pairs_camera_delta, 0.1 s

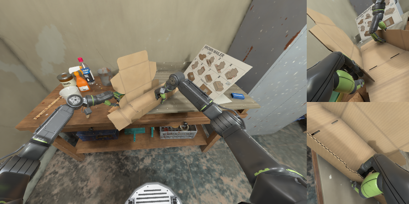R 49 -3 701, 8 76 65, -75 -38 54, 0, tips 16 37 123, 20 50 124, 5 49 123, -12 47 120, -27 50 110. L -224 10 655, 45 43 79, -62 78 -7, 3, tips 15 -37 124, 21 -56 125, 4 -56 125, -13 -57 121, -28 -59 109. Base. Head -2 44. Camera 582, 0 -72 -69

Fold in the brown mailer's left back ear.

R: position x=+1 y=+16 z=+12 rotation rx=-1.0 ry=+0.4 rz=-0.3 thumb thumb_x=+3 thumb_y=+30 thumb_z=-14 index index_x=+0 index_y=-14 index_z=-7 middle middle_x=+0 middle_y=-5 middle_z=-3 ring ring_x=+0 ring_y=-1 ring_z=-1 little little_x=+0 little_y=+0 little_z=+0 | L: position x=+15 y=+4 z=-11 rotation rx=+1.6 ry=-2.1 rz=-1.2 grip=+1 thumb thumb_x=+0 thumb_y=+0 thumb_z=+0 index index_x=+0 index_y=-1 index_z=+0 middle middle_x=+0 middle_y=+0 middle_z=+0 | base forward=+0 left=+0 turn_left=+0.0
